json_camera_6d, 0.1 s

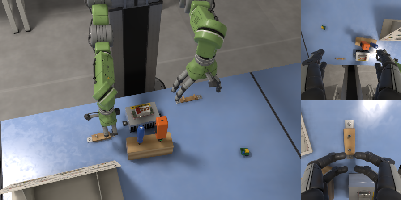R -181 126 1468, -5 59 81, -29 -78 55, 16, tips 18 -17 130, 18 15 130, -18 15 130, -18 -15 130. L 156 -36 1152, -5 59 81, -96 20 -20, 126, tips 18 74 147, 18 -74 147, -18 -74 147, -18 74 147. Base. Camera 1319, 5 -59 -81
{"right": {"position": [-0.181, 0.126, 1.468], "rotation": [-0.957, 0.205, -0.206, -0.287, -0.782, 0.553], "gripper": 0.016, "thumb": [0.018, -0.017, 0.130], "index": [0.018, 0.015, 0.130], "middle": [-0.018, 0.015, 0.130], "ring": [-0.018, -0.015, 0.130]}, "left": {"position": [0.156, -0.036, 1.152], "rotation": [0.276, 0.784, -0.556, -0.960, 0.196, -0.200], "gripper": 0.126, "thumb": [0.018, 0.074, 0.147], "index": [0.018, -0.074, 0.147], "middle": [-0.018, -0.074, 0.147], "ring": [-0.018, 0.074, 0.147]}, "base": [0.000, 0.000, 0.000]}

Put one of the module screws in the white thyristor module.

{"right": {"position": [-0.180, 0.131, 1.474], "rotation": [-0.959, 0.198, -0.201, -0.278, -0.784, 0.554], "gripper": 0.016, "thumb": [0.018, -0.016, 0.130], "index": [0.018, 0.015, 0.130], "middle": [-0.018, 0.016, 0.131], "ring": [-0.018, -0.015, 0.130]}, "left": {"position": [0.156, -0.036, 1.151], "rotation": [0.276, 0.784, -0.556, -0.960, 0.195, -0.201], "gripper": 0.126, "thumb": [0.018, 0.074, 0.147], "index": [0.018, -0.074, 0.147], "middle": [-0.018, -0.074, 0.147], "ring": [-0.018, 0.074, 0.147]}, "base": [0.000, 0.000, 0.000]}
